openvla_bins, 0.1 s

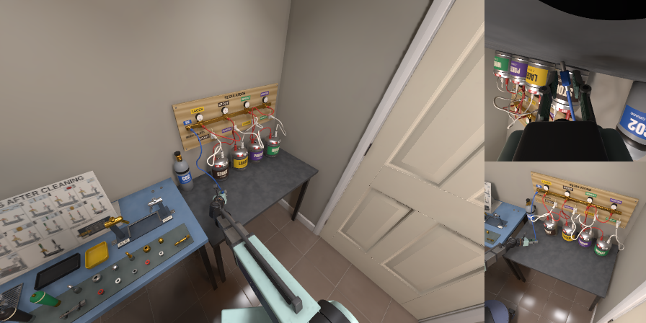R -131 210 1081, 4 -20 98, -96 25 9, 26. Head -4 38. Camera 865, 0 -79 -62

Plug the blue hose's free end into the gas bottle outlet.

128 128 128 128 128 128 0 128 128
